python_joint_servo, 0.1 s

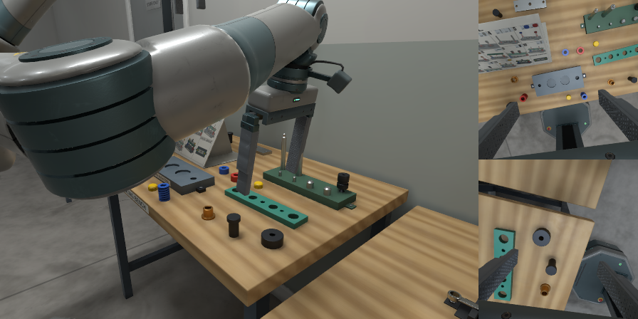R joints 83 76 -69 100 -79 101 -73, 512 -507 185, -2 18 -98, -99 -15 0, 128. L joints 140 -5 -127 42 150 -106 38, 624 -8 530, 0 0 -100, 0 -100 0, 128. Torso joints 666. Base. Camera 160 -897 399, 55 76 -33, 81 -59 0
right.servo_j([1.457, 1.332, -1.207, 1.743, -1.384, 1.768, -1.271])
right.gripper.move(0.128)
left.servo_j([2.439, -0.083, -2.220, 0.734, 2.624, -1.842, 0.663])
left.gripper.move(0.128)
torso.move(0.666)
base.move(0.000, 0.000, 0.000)

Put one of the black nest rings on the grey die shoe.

right.servo_j([1.549, 1.273, -1.310, 1.747, -1.424, 1.769, -1.181])
left.servo_j([2.442, -0.086, -2.229, 0.730, 2.632, -1.843, 0.659])
torso.move(0.665)
